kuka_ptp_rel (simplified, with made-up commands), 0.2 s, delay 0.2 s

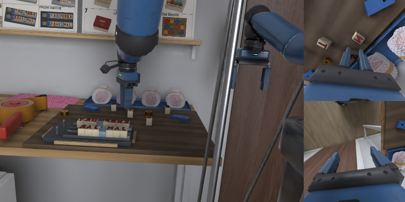R joints -14 27 85 0 -113 14, 571 -93 137, 0 0 -100, 0 100 0, 94. L joints 12 31 61 0 -91 -73, 606 328 34, 1 1 -100, 87 49 1, 25. Torso joints 773. Base. Camera -300 190 288, 97 4 -25, 6 -100 6

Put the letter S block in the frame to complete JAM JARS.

R: PTP_REL {A1 0.01, A2 -0.03, A3 0.05, A4 0.00, A5 -0.02, A6 -0.01}
L: PTP_REL {A1 0.00, A2 -0.17, A3 2.81, A4 -0.01, A5 -2.62, A6 0.00}
L: GRIP(13.0)
